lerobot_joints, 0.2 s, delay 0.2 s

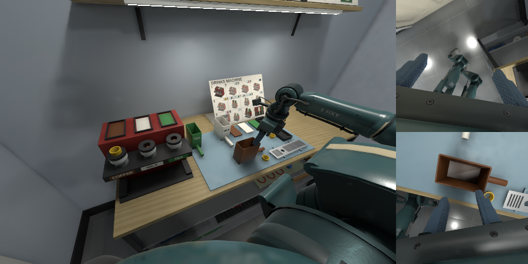R joints 102 108 -99 116 -91 83 -7, 313 -496 160, 18 4 -98, 26 -97 0, 45. L joints 148 78 -117 109 -69 114 -108, 340 400 350, 0 -1 -100, 64 -76 1, 110. Torso joints 390. Base. Head -34 38. Camera 101 -48 531, 65 -44 -62, -56 -83 0
{"right_j1.pos": 102.4, "right_j2.pos": 107.9, "right_j3.pos": -99.5, "right_j4.pos": 116.2, "right_j5.pos": -91.4, "right_j6.pos": 83.1, "right_j7.pos": -6.5, "right_grip.pos": 41, "left_j1.pos": 147.5, "left_j2.pos": 78.5, "left_j3.pos": -116.9, "left_j4.pos": 108.7, "left_j5.pos": -69.2, "left_j6.pos": 114.1, "left_j7.pos": -107.7, "left_grip.pos": 100, "t1.pos": 390.1, "forward.pos": 0.0, "left.pos": 0.0, "turn_left.pos": 0.0, "pan.pos": -34.0, "tilt.pos": 38.0}

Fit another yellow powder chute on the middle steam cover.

{"right_j1.pos": 100.9, "right_j2.pos": 111.1, "right_j3.pos": -105.6, "right_j4.pos": 104.4, "right_j5.pos": -91.0, "right_j6.pos": 77.2, "right_j7.pos": -25.1, "right_grip.pos": 41, "left_j1.pos": 147.5, "left_j2.pos": 78.4, "left_j3.pos": -116.9, "left_j4.pos": 108.6, "left_j5.pos": -69.2, "left_j6.pos": 114.1, "left_j7.pos": -107.7, "left_grip.pos": 100, "t1.pos": 389.6, "forward.pos": -0.1, "left.pos": -0.1, "turn_left.pos": 0.0, "pan.pos": -33.9, "tilt.pos": 37.9}
